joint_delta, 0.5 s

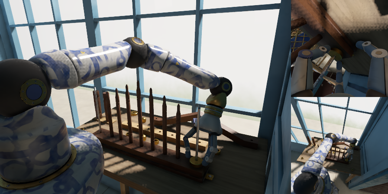R joints 0 83 -57 67 44 86 21, 440 -244 49, -54 9 -84, 21 -95 -24, 68, tips 0 -35 146, 48 28 147, -31 17 147. Torso joints 570. Base. Camera -115 -400 473, 79 51 -34, 53 -85 -4

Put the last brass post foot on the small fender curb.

R508488495463489534517501t500499500i500500500m500500500
